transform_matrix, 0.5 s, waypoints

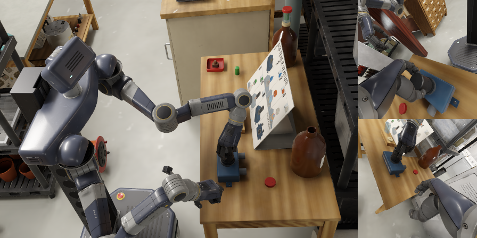R 504 -224 182, 0 -1 -100, 75 66 0, 49, tips 15 14 124, 24 79 125, 6 79 125, -10 40 66, -22 39 60. L 555 45 120, 1 0 -100, 45 90 0, 42, tips 16 -17 124, 24 -74 125, 6 -74 126, -10 -42 56, -22 -41 51. Base. Camera 666 -978 1462, -18 65 -74, 98 13 -13
right matrix: -0.657 0.754 0.003 0.504 0.754 0.657 -0.006 -0.224 -0.007 -0.001 -1.000 0.182; gripper: 0.049; thumb: 0.015 0.014 0.124; index: 0.024 0.079 0.125; middle: 0.006 0.079 0.125; ring: -0.010 0.040 0.066; little: -0.022 0.039 0.060
left matrix: -0.895 0.445 0.006 0.555 0.445 0.895 0.000 0.045 -0.006 0.003 -1.000 0.120; gripper: 0.042; thumb: 0.016 -0.017 0.124; index: 0.024 -0.074 0.125; middle: 0.006 -0.074 0.126; ring: -0.010 -0.042 0.056; little: -0.022 -0.041 0.051
base: 0.000 0.000 0.000

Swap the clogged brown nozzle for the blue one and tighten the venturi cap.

right matrix: -0.657 0.754 0.002 0.504 0.754 0.657 -0.005 -0.224 -0.006 -0.002 -1.000 0.182; middle: 0.006 0.078 0.125; little: -0.021 0.039 0.060
left matrix: -0.839 0.545 0.002 0.555 0.545 0.839 0.003 0.045 0.000 0.003 -1.000 0.121; gripper: 0.051; thumb: 0.016 -0.012 0.124; index: 0.024 -0.079 0.125; middle: 0.006 -0.079 0.126; ring: -0.010 -0.043 0.056; little: -0.021 -0.041 0.052
